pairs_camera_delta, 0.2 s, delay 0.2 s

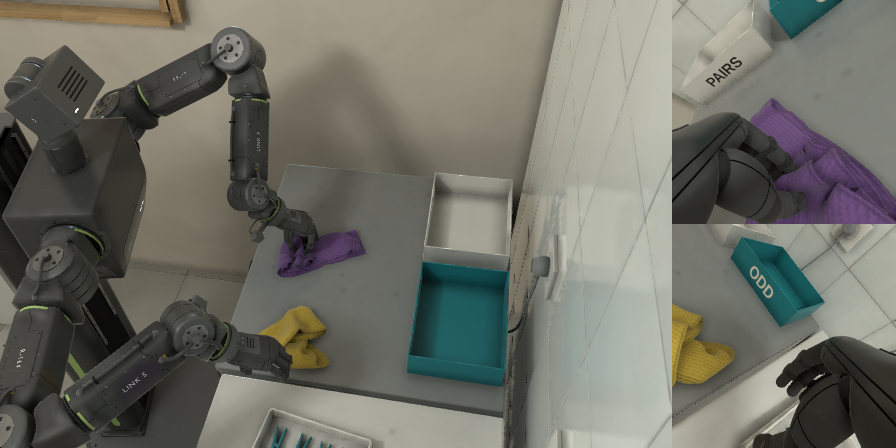R -127 253 1161, 6 66 75, 99 -14 5, 44, tips 12 11 104, 18 67 105, 3 68 106, -10 68 102, -23 70 92. L -77 56 1475, 2 67 74, -99 11 -7, 11, tips 13 -26 105, 18 -49 106, 3 -50 106, -11 -48 102, -23 -49 92. Base. Camera 1160, -6 -66 -75

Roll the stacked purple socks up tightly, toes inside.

R: position x=+0 y=+0 z=+0 grip=+1 thumb thumb_x=+0 thumb_y=+0 thumb_z=+0 index index_x=+0 index_y=+0 index_z=+0 middle middle_x=+0 middle_y=+0 middle_z=+0 ring ring_x=+0 ring_y=+0 ring_z=+0 little little_x=+0 little_y=+0 little_z=+0 | L: position x=-13 y=-10 z=-17 rotation rx=-1.8 ry=+1.0 rz=+5.8 grip=-11 thumb thumb_x=+0 thumb_y=-4 thumb_z=-1 index index_x=-1 index_y=+10 index_z=-2 middle middle_x=+0 middle_y=+9 middle_z=-1 ring ring_x=+0 ring_y=+9 ring_z=+0 little little_x=+0 little_y=+8 little_z=+0 | base forward=+0 left=+0 turn_left=+0.0
